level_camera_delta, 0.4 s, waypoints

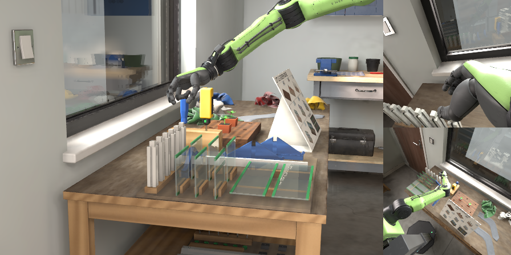R -31 231 1630, -20 67 -72, -96 0 27, 33, tips 15 23 124, 24 71 125, 6 71 125, -10 40 66. Base. Camera 451, 0 19 98, 100 0 0

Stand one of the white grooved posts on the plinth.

R499603499500500500501t500500500i500499500m500500500r500500499 B500500500
